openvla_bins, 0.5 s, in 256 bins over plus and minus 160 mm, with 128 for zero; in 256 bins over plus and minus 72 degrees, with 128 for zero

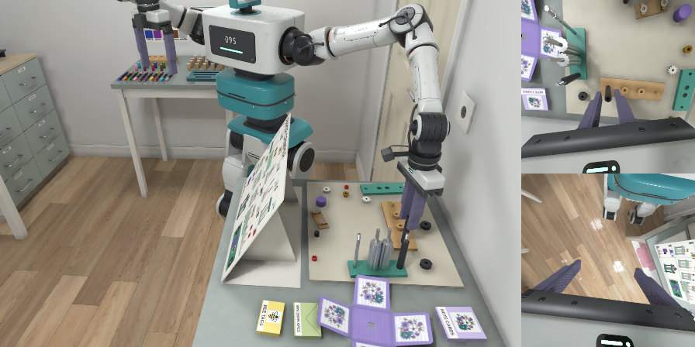R -318 -336 1213, 3 84 54, 76 33 -56, 128. L 375 117 983, 3 84 55, -16 -54 83, 30. Base. Camera 1539, -3 -84 -55

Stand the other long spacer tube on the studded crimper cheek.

128 128 128 128 128 128 255 128 128 129 128 128 128 18 128 128 128
